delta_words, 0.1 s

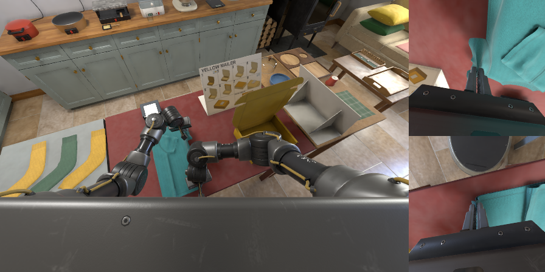R -25 781 171, 0 100 0, -92 0 -38, 5. L -112 733 468, 14 95 29, -97 20 -16, 4. Base. Head 0 60. Camera 825, 0 87 50, 100 0 0

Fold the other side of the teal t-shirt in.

R left 8 up 4 near 4 tipnear 1 open 1 L left 23 up 10 near 9 ccw 2 tipright 3 open 2 B500500500 E500500
